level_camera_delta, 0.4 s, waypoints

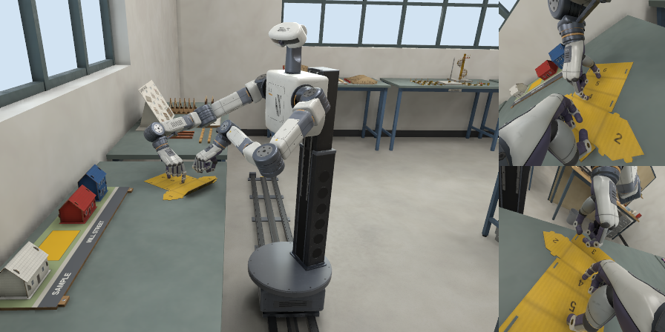R -312 654 1545, 0 100 0, 81 0 -59, 47, tips 14 5 123, 15 90 124, 6 43 75, -10 41 66, -21 39 60. L -183 624 1531, -4 100 -1, 93 4 36, 5, tips 18 -33 106, 18 -61 108, 7 -43 74, -10 -40 66, -22 -39 60. Base. Camera 673, 1 36 93, 100 -2 0

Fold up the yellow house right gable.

R490511507500500500501t500500500i500500500m500500500r500500500l500500500 L520505537500536500499t500500499i500500500m500500499r500500500l500500500 B500500500
